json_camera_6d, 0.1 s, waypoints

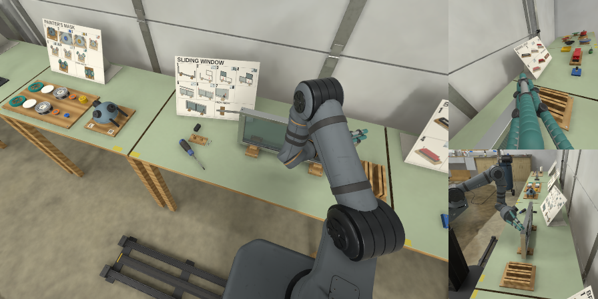R 493 -56 779, 93 -25 26, 35 40 -85, 10. Base. Camera 880, 0 -57 -82
{"arm": {"position": [0.493, -0.056, 0.779], "rotation": [-0.102, -0.882, -0.461, 0.345, 0.403, -0.848], "gripper": 0.010}, "base": [0.000, 0.000, 0.000]}

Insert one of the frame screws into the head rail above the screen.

{"arm": {"position": [0.490, -0.058, 0.784], "rotation": [-0.101, -0.885, -0.454, 0.351, 0.395, -0.849], "gripper": 0.000}, "base": [0.000, 0.000, 0.000]}
